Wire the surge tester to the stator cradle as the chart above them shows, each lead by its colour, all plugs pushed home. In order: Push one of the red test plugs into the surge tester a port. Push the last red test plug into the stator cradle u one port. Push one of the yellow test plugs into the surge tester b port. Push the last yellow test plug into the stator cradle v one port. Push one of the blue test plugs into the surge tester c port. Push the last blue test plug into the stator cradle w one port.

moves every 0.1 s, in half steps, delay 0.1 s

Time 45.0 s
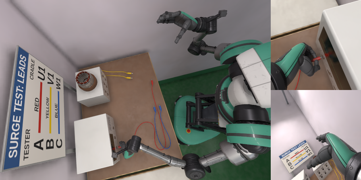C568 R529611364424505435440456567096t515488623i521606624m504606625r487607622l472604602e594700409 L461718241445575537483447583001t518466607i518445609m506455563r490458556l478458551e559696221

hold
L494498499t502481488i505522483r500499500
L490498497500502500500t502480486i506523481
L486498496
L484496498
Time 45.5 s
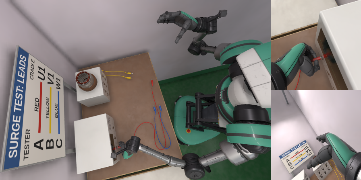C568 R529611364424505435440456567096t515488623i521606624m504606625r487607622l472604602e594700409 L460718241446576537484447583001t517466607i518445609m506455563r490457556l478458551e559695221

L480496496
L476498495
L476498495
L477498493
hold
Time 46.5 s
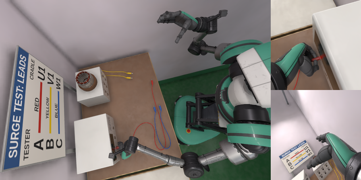C568 R529611364424505435440456567096t515488623i521606624m504606625r487607622l472604602e594700409 L458718241446575537484447583000t515465606i518444610m506455563r490457556l478458551e558694222

hold
L502498500
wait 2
Lt502489494i503514492
Lt499500500i500501500
L500498500t500501500i500499500
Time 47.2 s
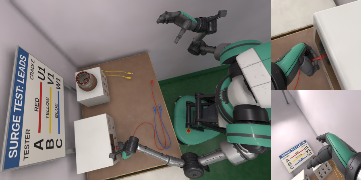C568 R529611364424505435440456567096t515488623i521606624m504606625r487607622l472604602e594700409 L458718241446575537484447583001t516466607i518444610m506455563r490457556l478458551e558695222

Lt500502500i500498500
Lt500502499i500498499
Lt500503500i500498499
Lt501508500i499490498m500501504r500502503l501502502
Lt501509500i499489498m500502507r500503504l500501502
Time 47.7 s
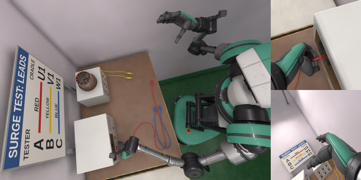C568 R529612364424505435440456567096t515488623i521606624m504606625r487607622l472604602e594700409 L458718241446575537484447583008t516470607i518440609m506456563r490457557l478458552e558695222

Lt501505500i499492499m500501509r500502507l501502506
Lt501500500l500500504
Lm500499505r500500504l500501502
Li500501500r500500502l500500502
L502496498r500500502
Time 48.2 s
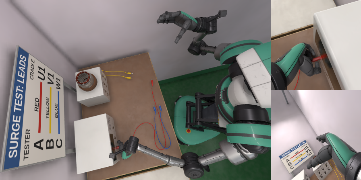C568 R529611364424505435440456567096t515488623i521606624m504606625r487607622l472604602e594700409 L458718241446575537484447583015t518474607i517432608m506456573r490460564l478460557e558695222

L504492496r500500502
L507488495l501500502
L511484493
L517480494e506494483
L525474495
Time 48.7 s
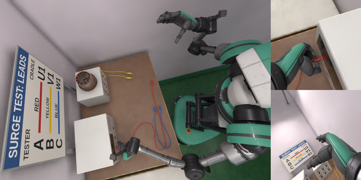C568 R529611364424505435440456567096t515488623i521606624m504606625r487607622l472604602e594700409 L461714240446575537484447583015t518474607i517432608m506456574r490460566l479460559e559694220

L529470495
L532470498
L530474501
L524480503
L514488502
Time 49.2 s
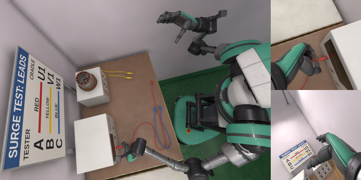C568 R529611364424505435440456567096t515488623i521606624m504606625r487607622l472604602e594700409 L468707239445575537484447583015t518474607i517432608m506456574r490460566l479460559e562694216

L506494501
hold
hold
hold
R502496500 L500496500
R504486500e497492490 L500484498e501494510
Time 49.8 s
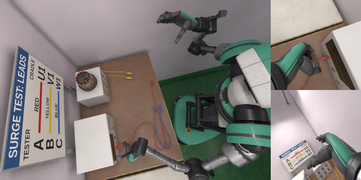C568 R529611364424505435440456567096t515488623i521606624m504606625r487607622l472604602e594699409 L469706239446575537484447583015t518474607i517432608m506456574r490460566l479460559e562694216

R504474498e498484482 L502472498e504486521
R504462498e502472480 L502460500e505474525
R504456500e504464482 L502454500e505466525
R502448500500500502500e500456482 L502446500500500502500e503460525
R500448500e498454484 L500448500e503458523
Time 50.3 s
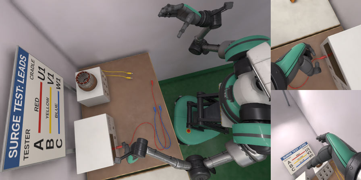C568 R530600364424504435440455567096t515488623i521606624m504606625r487607622l472604602e593691405 L469695239445575538485447583015t518474607i517432608m506456574r490460566l479460559e563687222

R500456500e502458486 L500456500e504458519
R500460500e506462487 L500460500e504458517
R500462500e508464487 L500462500e504458515
R500460500e505462489 L500460500e504458515
R500462500e507462489 L500462500e504460515
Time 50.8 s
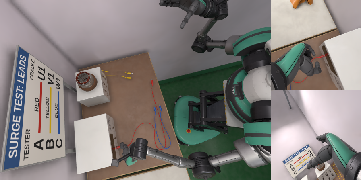C568 R530588364424504435440455567096t515488623i521606624m504606625r487607622l472604602e594680401 L469683239445575538485447583015t518474607i517432608m506456574r490460566l479460559e564675226

R500462500e505462489 L500462500e504458515
R498460500500500498500e503460488 L500460500e502458514
R498460500e503460488 L500458500e502456514
R500460500e505462489 L500460500e504456515
R500460500e505462489 L500460500e502456514
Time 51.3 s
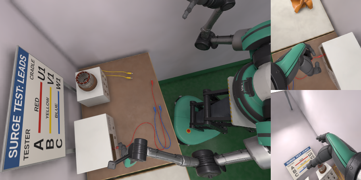C568 R530577364424505435440456567096t515488623i521606624m504606625r487607622l472604602e595669398 L469672239445575538484447583015t518474607i517432608m506456574r490460566l479460559e565664230

R500462500e505464489 L500462500e502458514
R498462500e503462488 L500460500498498500500e502458514
R498462500e503462488 L500462500e502460516
R498462502e502464486 L500462500e502460518
R498468502e506468485 L500468500e504464519
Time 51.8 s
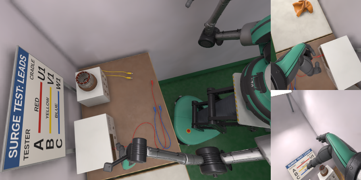C568 R529567364424505435440456567096t515488623i521606624m504606625r487607622l472604602e596659395 L469662239445575537484447584015t518474607i517432608m506456574r490460566l479460559e565653234

R498478500e510476485 L500478500e506470519
R500488500e504490484 L500490500e504486519
R500498500 Le500498514
hold
L500498500500500500500
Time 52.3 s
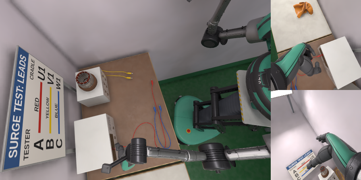C568 R529564364424505435440456567096t515488623i521606624m504606625r487607622l472604602e598657392 L469659239446575537484448584015t518474607i517432608m506456574r490460566l479460559e566649238

hold
hold
R502506498498500496500 L502498502500504502500
R499520494499498492500 L503504508500510504500
R497542488498496486500 L508512517499520508500
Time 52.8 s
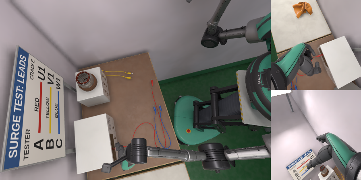C568 R529566364425507435438458567096t515488623i521606624m504606625r487607622l472604602e598657392 L469660240446575539488447584015t518474607i517432608m506456574r490460566l479460559e567650237

R494562483495494477500 L513518524499528512500
R493582477493492471500 L529526530500538516500
R491602471492490465500 L550534536500546520500
R492612469492488461500 L573536535502546520500
R492614469493488459500 L587532528504542517500
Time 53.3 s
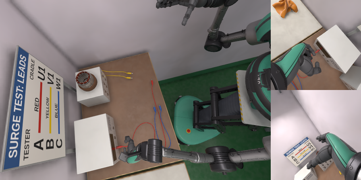C568 R527591357434522428425482563096t515488623i521606624m504606625r487607622l472604602e607665388 L480667249452567557525449582015t518474607i517432608m506456574r490460566l479460559e583665232

R492616469493490459500 L596526523504536515500
R496618467492490461500 L599524517505530511500e604540470
R504616466494490463500 L591520513505522509500e596528475
R512616467496490463500 L577514509503516506500
R516616466496490463500 L560510505504512504500
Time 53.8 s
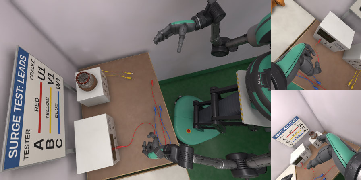C568 R528624348453538421418514556096t515488623i521606624m504606625r487607622l472604602e619673384 L505673254461561569550450571015t518474607i517432608m506456574r490460566l479460559e609675226

R516616466496490463500 L542508505504510502500
R518614466496490465500 L524506503502506500500
R518614466496490465500e541510497
R522614464498490466500 L502500500
R530612463498492468500
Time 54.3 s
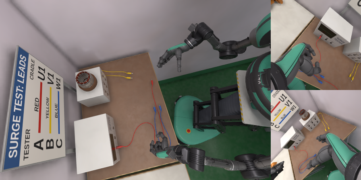C568 R533655338474547416423543547096t515488623i521606624m504606625r487607622l472604602e631676382 L511674255464559572554450568015t518474607i517432608m506456574r490460566l479460559e616675225

R538610464499492472500
R545608463499492472500
R549606463499492472500
R549606463499494474500
R544596467501494476500
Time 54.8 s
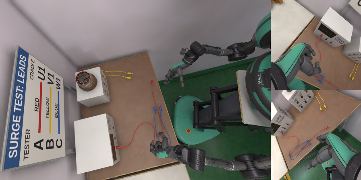C568 R546685328493550414434562541096t515488623i521606624m504606625r487607622l472604602e644678378 L511674255464559572553450568015t518474607i517432608m506456574r490460566l479460559e616676225

R540580470500494480500
R529560477500496484500
R520544484499498488500
R511526491501498494500
hold
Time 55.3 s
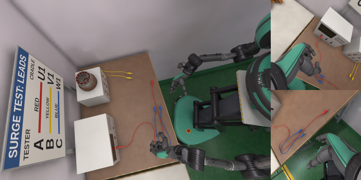C568 R553701322503550413441571539096t515488623i521606624m504606625r487607622l472604602e648678376 L511674255464559572553450568015t518474607i517432608m506456574r490460566l479460559e616676225

hold
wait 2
B501500499
B505498493
B511495481
B519493469
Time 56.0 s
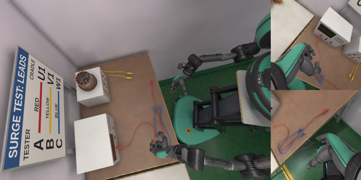C568 R553700323502550414441570540096t515488623i521606624m504606625r487607622l472604602e648678377 L510674256464559573554450567015t518474607i517432608m506456574r490460566l479460559e614675226

R495502506 B527490458
B533487448
B536484441
B539483436
B541482433
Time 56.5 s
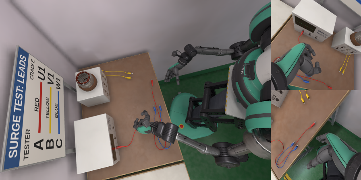C568 R543701349486550415450571550096t515488623i521606624m504606625r487607622l472604602e646678384 L487675291479559578566450556015t518474607i517432608m506456574r490460566l479460559e581676244

B541482432
B540483435
B537485440
B533487447
B527489456
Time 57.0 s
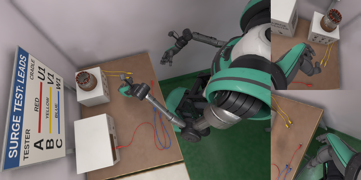C568 R537701381467550420462571560096t515488623i521606624m504606625r487607622l472604602e646678391 L471675337497559581576450540015t518474607i517432608m506456574r490460566l479460559e555675267

B520492468
B513495480
hold
hold
hold
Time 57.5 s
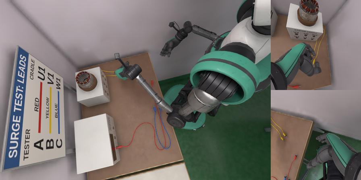C568 R537701397459550424469571563096t515488623i521606624m504606625r487607622l472604602e646678395 L466675359505559580580450532015t518474607i517432608m506456574r490460566l479460559e542675281

hold
hold
hold
E510510
E534534
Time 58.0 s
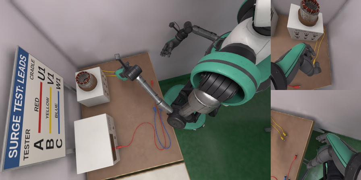C568 R537701396459550424469571563096t515488623i521606624m504606625r487607622l472604602e646678395 L466674359505559581580450532015t518474607i517432608m506456574r490460566l479460559e543675281

E561561
E577576
E570569
E545545
hold
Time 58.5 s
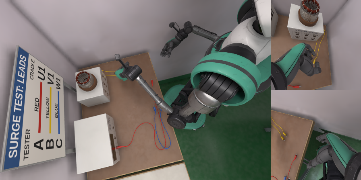C568 R537701396459550424469571563096t515488623i521606624m504606625r487607622l472604602e646678395 L467674358505559581580450532015t518474607i517432608m506456574r490460566l479460559e543675281

hold
hold
hold
hold
hold
L510508498496502502500
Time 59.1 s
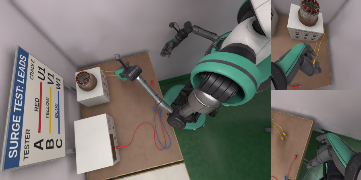C568 R538701396459550424469571563096t515488623i521606624m504606625r487607622l472604602e646678395 L467674358505559581580450532015t518474607i517432608m506456574r490460566l479460559e543675281

L522518495492504506500
L538528494488508509500
L550538492487512511500
L564552489483514515500
L576562488479516519500
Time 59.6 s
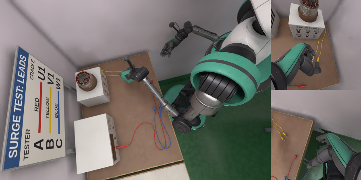C568 R537701396459550424469571563096t515488623i521606624m504606625r487607622l472604602e646678395 L478684356506569573587461530015t518474607i517432608m506456574r490460566l479460559e552675273

L581564486477518521500
L581564486477516519500e561476445
L581566486479516519500
L581568486481516519500
L581568486483514517500
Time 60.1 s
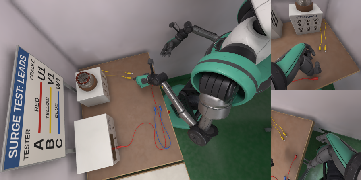C568 R537701396459550424469571563096t515488623i521606624m504606625r487607622l472604602e646678395 L500702351501583556596484521015t518474607i517432608m506456574r490460566l479460559e570669259

L580566488485514517500e559472471
L568558489487512515500e547474480
L556548489489508513500e539480488
L540536492492506508500e532484494
L528526495494504506500e522490497
